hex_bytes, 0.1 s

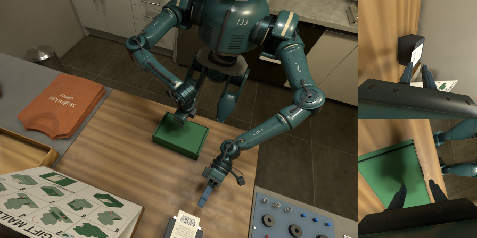R 64 689 446, 8 99 14, 47 -16 87, 57. L 114 682 106, -50 34 -79, -20 -94 -27, 24. Base. Camera 1594, 4 84 54, 100 -5 0

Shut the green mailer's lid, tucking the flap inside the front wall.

8977877B48497B99DDBE37AE79388875E8CA7B5C7D800800800
